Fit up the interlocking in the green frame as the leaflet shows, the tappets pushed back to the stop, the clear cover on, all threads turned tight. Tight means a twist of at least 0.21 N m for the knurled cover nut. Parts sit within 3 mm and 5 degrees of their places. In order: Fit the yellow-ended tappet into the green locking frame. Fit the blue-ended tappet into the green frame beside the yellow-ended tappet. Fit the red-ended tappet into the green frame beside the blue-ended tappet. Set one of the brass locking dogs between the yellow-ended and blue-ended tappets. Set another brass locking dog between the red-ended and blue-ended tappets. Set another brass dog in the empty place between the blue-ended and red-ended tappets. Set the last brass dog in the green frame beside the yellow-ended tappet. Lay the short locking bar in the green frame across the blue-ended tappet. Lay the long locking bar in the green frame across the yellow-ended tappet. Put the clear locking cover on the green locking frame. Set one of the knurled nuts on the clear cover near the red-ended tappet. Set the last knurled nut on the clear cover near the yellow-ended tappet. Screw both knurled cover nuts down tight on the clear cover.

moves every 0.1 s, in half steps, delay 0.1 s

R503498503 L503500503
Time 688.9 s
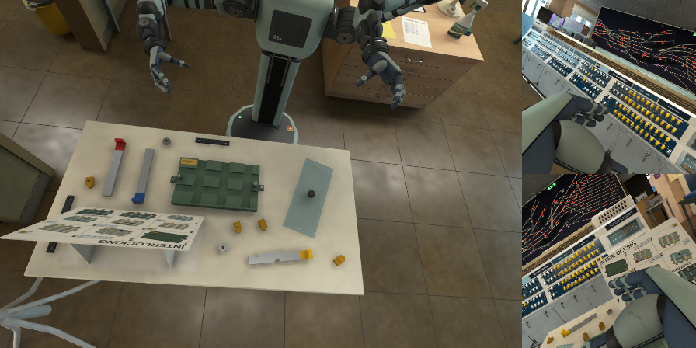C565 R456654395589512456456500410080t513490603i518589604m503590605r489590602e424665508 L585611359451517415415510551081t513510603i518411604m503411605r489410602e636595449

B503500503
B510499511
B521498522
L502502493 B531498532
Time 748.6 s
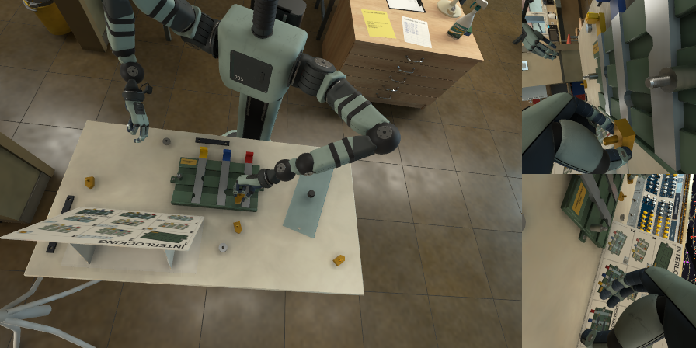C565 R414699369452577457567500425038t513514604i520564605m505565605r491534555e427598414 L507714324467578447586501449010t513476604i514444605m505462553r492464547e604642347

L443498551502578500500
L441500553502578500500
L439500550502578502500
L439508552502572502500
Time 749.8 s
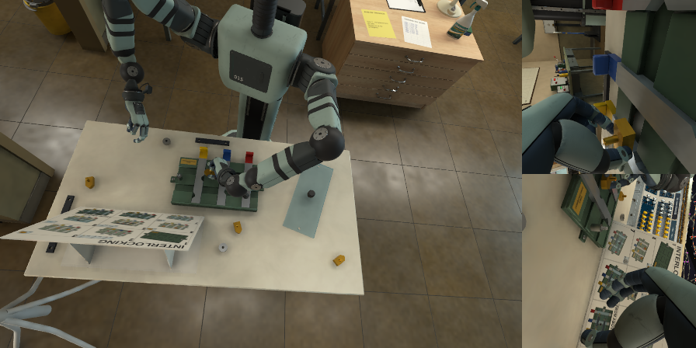C565 R414700369452577457567499425038t513514604i520564605m505565605r491534555e427598414 L481719347438578505497503400010t514476604i514444605m505462553r492464547e562638337

L503504514
L503504512502502502500
L504500504
hold
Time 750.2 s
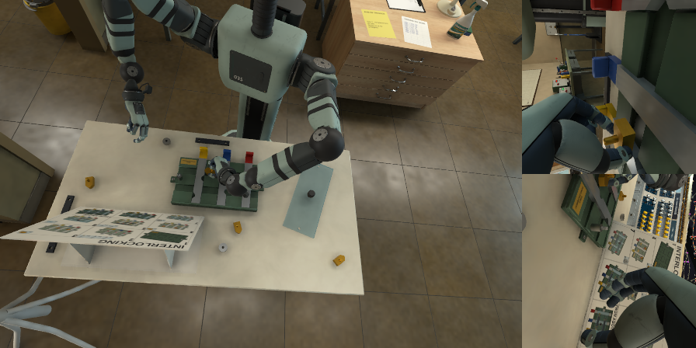C565 R414700369452577457567499425038t513514604i520564605m505565605r491534555e427598414 L481720349437577506495504400010t514476604i514444605m505462553r492464547e562639337

hold
hold
hold
L502498502498500500500e490494501
L502500502496502500500e484490502
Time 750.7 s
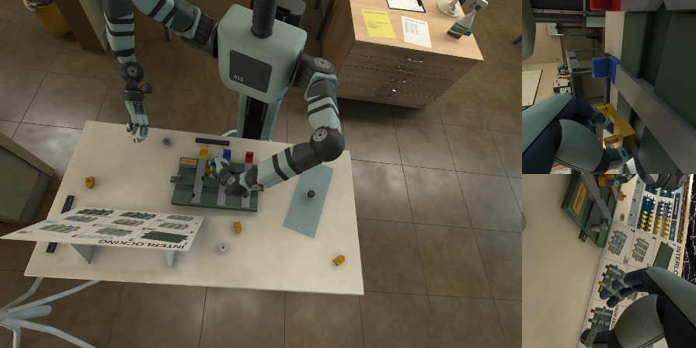C565 R414700369452577457567499425038t513514604i520564605m505565605r491534555e427598414 L481720349437577507495505400010t514476604i514444605m505462553r492464547e562639337

L500502502e484492502
L500506502498502500500e484502500
L500508502e488502501
L500508502e488504501
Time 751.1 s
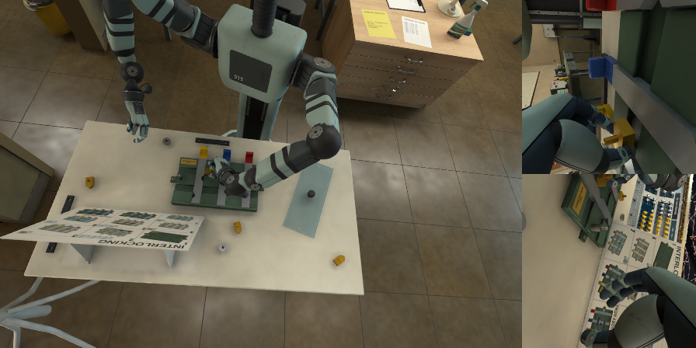C565 R414700369452577457567499425038t513514604i520564605m505565605r491534555e427598414 L481722349437578506494503400010t514476604i514444605m505462553r492464547e559637337

L500508502e490502501
L502508502e488506499
L502508502e490506499
hold
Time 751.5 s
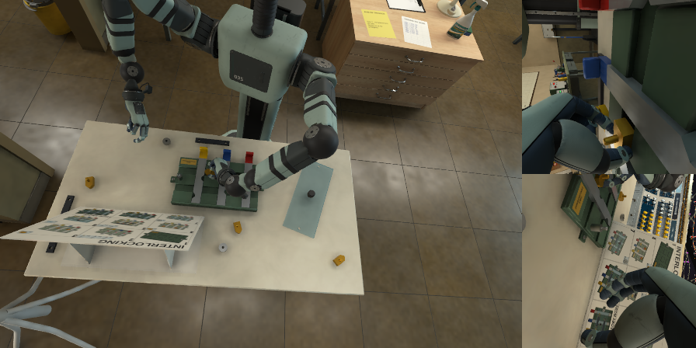C565 R414699369452577457567499425038t513514604i520564605m505565605r491534555e427598414 L481723349437577506494502400010t513476604i514444605m505462553r492464547e557637337

L502498502
L500498502
hold
hold
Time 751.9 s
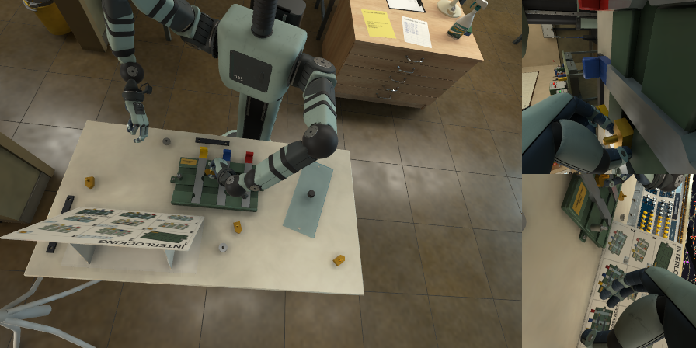C565 R414700369452577457567499425038t513514604i520564605m505565605r491534555e427598414 L481723349437578506494503400010t513476604i514444605m505462553r492464547e557637337

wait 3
Rt500499501i499502501m500499500
Rt500493501i498509501m499488493
Rt500484501i496518501m499478481
Rt500479499i495521499m500475466
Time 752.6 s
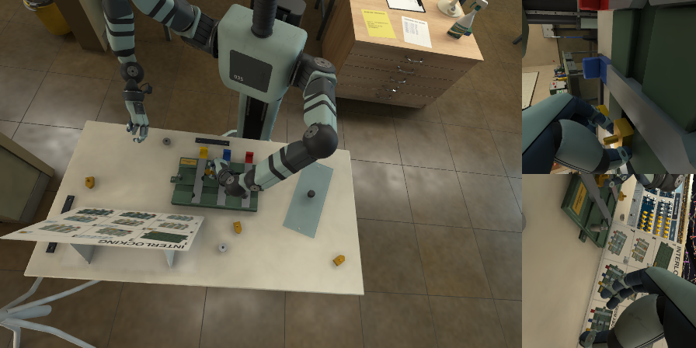C565 R414700369452577457567499425041t512510605i519570606m505558601r491534555e427598414 L481723349437578506494503400010t513476604i514444605m505462553r492464547e557637337

Rt500482498i494515497m501484465
Rm501493480
Rm501498493
Rm500500496
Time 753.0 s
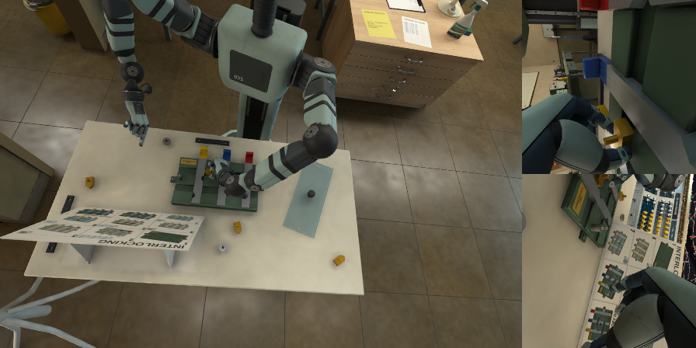C565 R414700369452577457567499425058t513490603i513586605m505536566r491534555e427598414 L481723349437578506494503400010t513476604i514444605m505462553r492464547e557637337

Ri500503499
hold
hold
hold
hold
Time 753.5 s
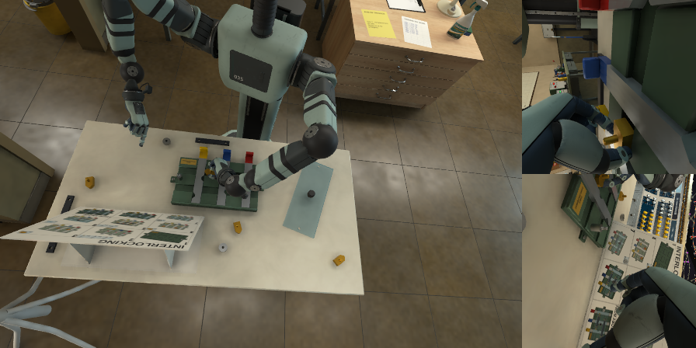C565 R414700369452577457567499425060t513489603i513588604m505537562r491534555e427598414 L481723349437578506494503400010t513476604i514444605m505462553r492464547e557637337

R491498491505514494500t500505501i500499500 Lt502489497i500510497
R480498480511528485500t500509501i500496501 L500498502t501495499i500505499
R469498467514544475500t500511501i500493501 L502496500t499500500i501500500e492496501
R462496460517556469500t500512500i500492500 L502492500t500501500i501499500e494490503
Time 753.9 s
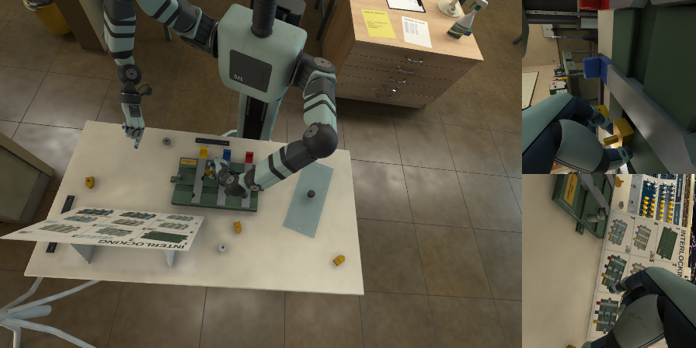C565 R411700366453582467556499417051t513496604i513583606m505537562r491534555e431597411 L481723349437578506494503400011t514476604i513444605m505462553r492464547e557637337

R458494460514564463500t500511500i500493499 L504474500500498500500e504480504
R457494462510568461500t500511500 L514454497500492500500t500501500i500499500
R459494466504568460500i500495499 L546440486500476500500t499505500i499496500m500501503r500501502
R461494468500568460500t500506500i500493500 L575436475500458500500t499506500i499495500m500500505r500501504
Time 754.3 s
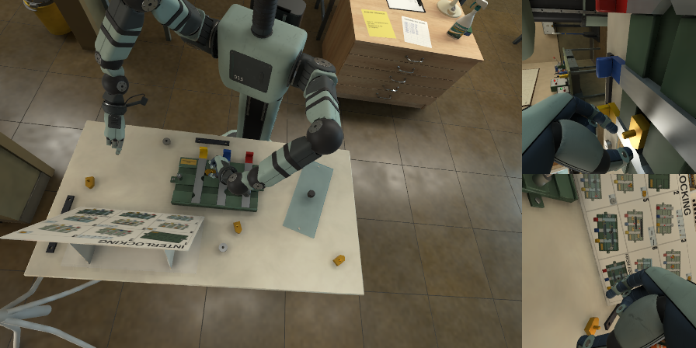C565 R401700357471596495507497400032t513510604i513573605m505537562r491534555e443597402 L484715347437578501502502400014t513478605i514442605m505462554r492464547e563629339

R463496470494568459500t500504500i500490500 L593434469500446500500i499497500m500500505r500501504
R464498472490566459500i500495500 L597438469500444500500m500500505r500501505
R462504472484566460500t500503500i500495500 L593448469500440500500m500501504r500501504
R458510472479566464500t500503500i500496500 L591462469500436498500m500501504r500501504e625486562
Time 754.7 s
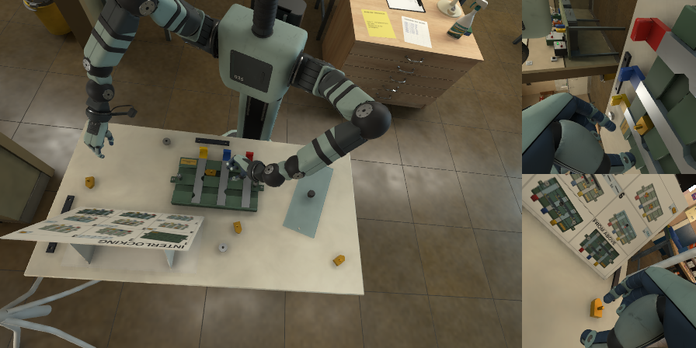C565 R395699352496600497465496406025t513514604i513565605m505537562r491534555e440599401 L502703340441578478536502407020t513483604i513439605m505463559r492465552e584620345

R455524470475566465500t501511498i501487498m500500498r500500498 L589478468498432498500m500500502
R453536467471564469500t500501500i500499500m500500501r501500500 L590490466498428498500
R449550465466564473500m500500501r500500501 L590496466500424500500
R449558463464564474500i499506501 L590500466500424500500
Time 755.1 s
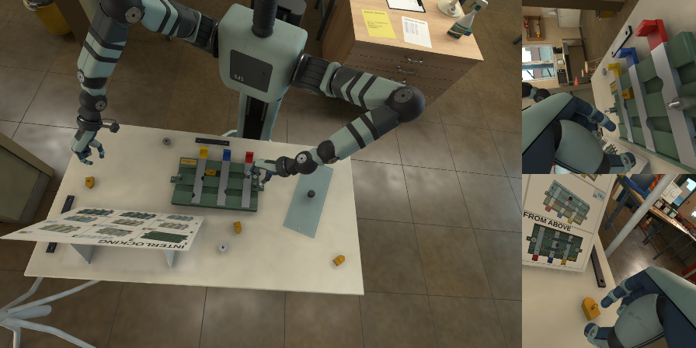C565 R384707343515595472421494439018t513518604i513560605m505537562r492534555e428608400 L524699330463578449582501443020t513483604i513439605m505463562r492466555e614621363

R453560465466560479500 L592500465498426498500
R459554470469552483500 L590500464498428498500e529484553
R472546479479536488500 L588500464498434498500e475424530
R483536490489520493500 L582498466498444498500e449408513
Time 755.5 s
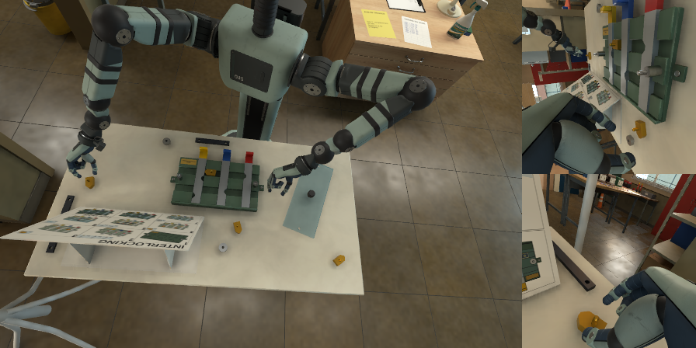C565 R376717336512585449405496470021t513516604i512563606m505537562r491534556e422618397 L542700323490577437599501486020t513483604i513439605m505463562r492466555e623623373

R490520497494508497500 L565498474498458498500e455436504
L546498482498472500500e470464499
L527500491500486500500
R504498502
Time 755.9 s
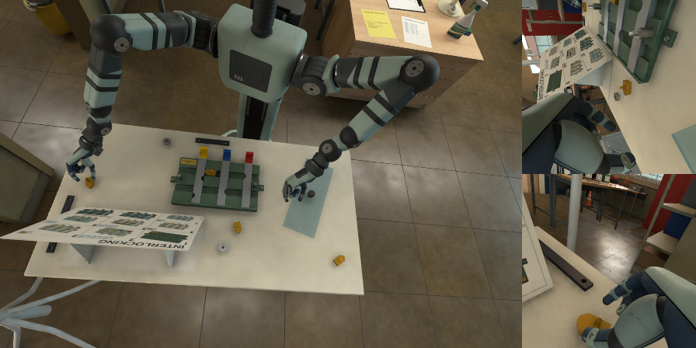C565 R374721335511583445403497475021t513516604i512563606m505537562r491534556e420624395 L554699318508577436599500513020t513483604i513439605m505463562r492466555e615609376

hold
hold
hold
L500498504
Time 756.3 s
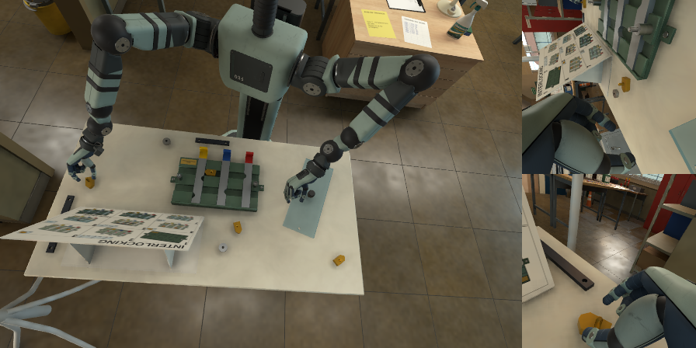C565 R375721335511583445403497475021t513516604i512563606m505537562r491534556e420624395 L555700317509577437599500514020t513483604i513439605m505463562r492466555e614608376

hold
R500498504
hold
hold
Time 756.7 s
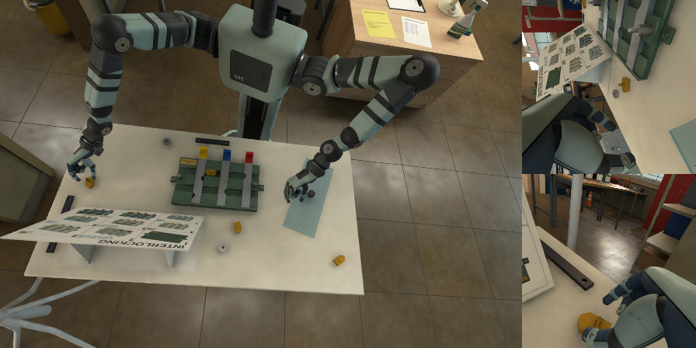C565 R375721335511583445403497475021t513516604i512563606m505537562r491534556e420624395 L555700317509577437599500514020t513483604i513439605m505463562r492466555e614608376

hold
R497512506500502500500
R495524510502504500500
R495530506
R500528498500502500500
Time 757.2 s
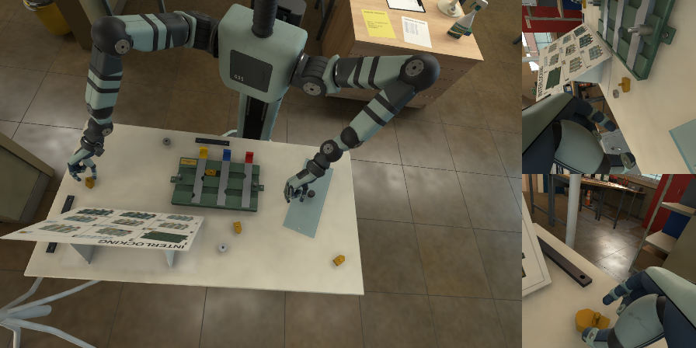C565 R374723336510583446403497477021t513516604i512563606m505537562r491534556e419625395 L555700317509577437599500514020t513483604i513439605m505463562r492466555e614608376

R502518496
hold
R500498502
Rt500502500i500497500
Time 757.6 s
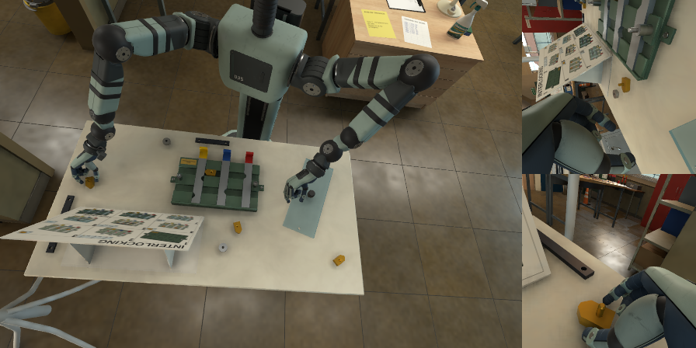C565 R374728335510584446403497477021t513516604i512563606m505537562r491534556e419629393 L555700317509577437599500514020t513483604i513439605m505463562r492466555e614608376

Rt500505500i500494500
Rt500505500i500494500
Rt500504500i500494500
Rt500504500i500494500
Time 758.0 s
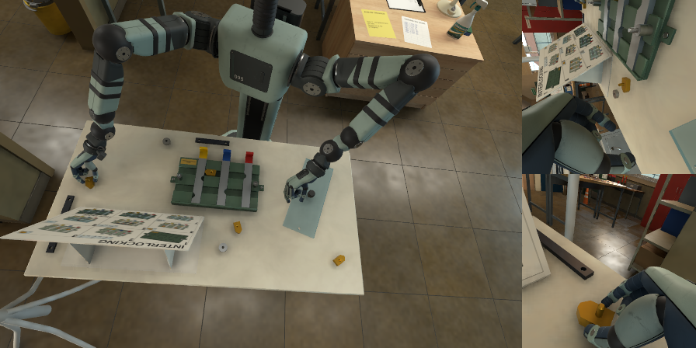C565 R374728335510584446403497477015t513520604i513558606m505537562r491534556e419629393 L555699317509577437599500514020t513483604i513439605m505463562r492466555e614608376

Rt500499500i501494500
Rt500501500i500498499
Rt500505499i501494498m500500499r500500499
Rt501512498i501490497m500500497r500500497
Rt501514496i502488496
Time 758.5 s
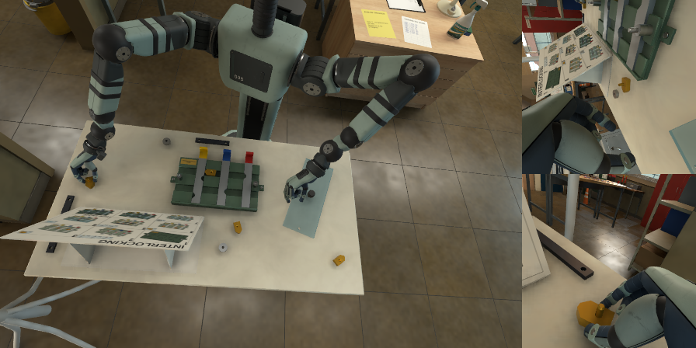C565 R374728335510584446403497477012t513521605i513554605m505537562r491534555e419629393 L555700317509577437599500514020t513483604i513439605m505463562r492466555e614608376

Rm500500497
Rt501514496i502487496m500500497r500500498
Rr500500498
Rm500500497r500500498
Rr500500498
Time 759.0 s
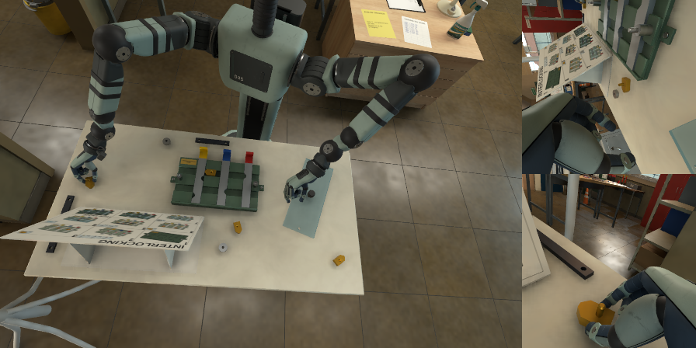C565 R374728335510584446403497477010t513522604i513553605m505537558r491534552e419629393 L555700317509577437599500514020t513483604i513439605m505463562r492466555e614608376

R500494502
R502472502m500500498r500501498
R510446503500498500500
R546432506500488500500
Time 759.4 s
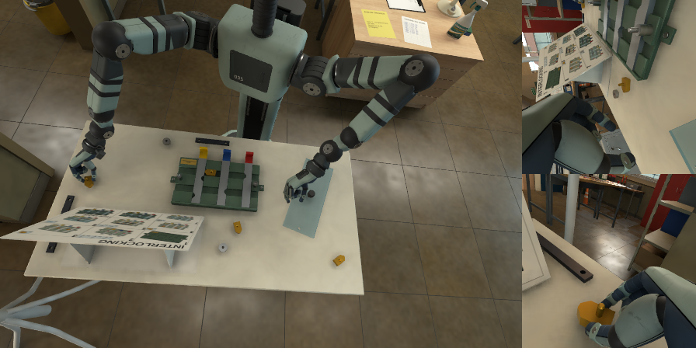C565 R374724335510584446403497477011t513522604i513553605m505537555r491535549e419627394 L555700317509577437599500514020t513483604i513439605m505463562r492466555e614608376

R583432512500480500500m500501498r500501498e539428514
R609438512500474500500
R619448513500470500500
R623462512500466500500
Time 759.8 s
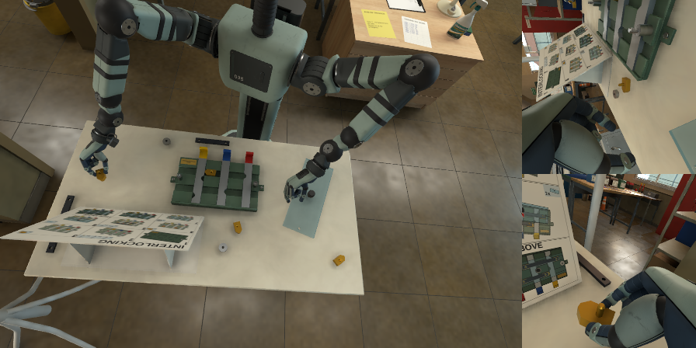C565 R392711337518584448407497463011t512522604i513553605m506538553r491536547e426613397 L555699318509577437599500514020t513483604i513439605m505463562r492466555e614608376

R625474514500464498500
R627486514500462498500
R629492514500460498500
R631496515500460500500
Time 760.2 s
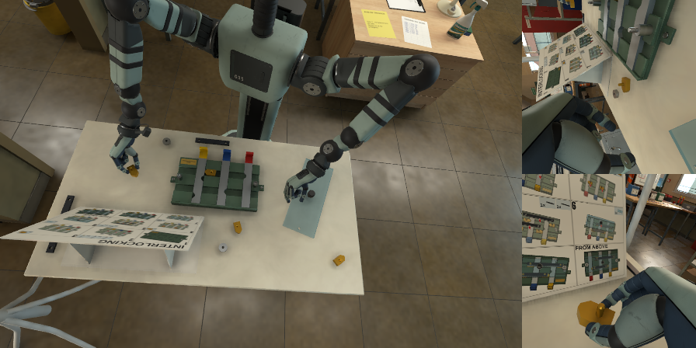C565 R423706340533584456422497438011t512522604i513553605m506538553r491536547e435603400 L555700317509577437599500514020t513483604i513439605m505463562r492466555e614608376

R631498513498458500500
R631500513498458498500
R631500515500460498500
R631498515500460500500
